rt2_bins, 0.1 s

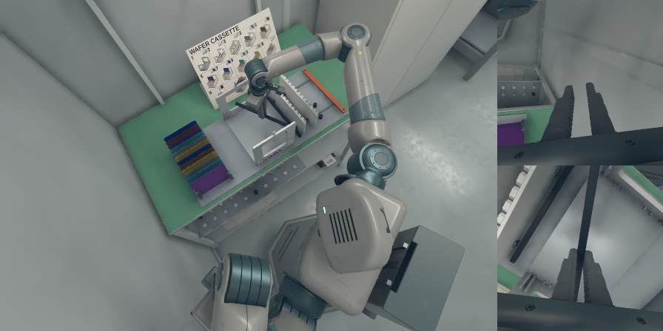R 529 -347 984, -1 -1 -100, -4 100 -1, 11. L 248 286 1303, 24 37 -90, 6 92 39, 20. Base. Camera 147 148 1948, 29 -25 -92, -83 -54 -12

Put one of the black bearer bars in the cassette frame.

0 131 134 123 128 128 128 254 128 128 128 128 128 128 215 128 128 128
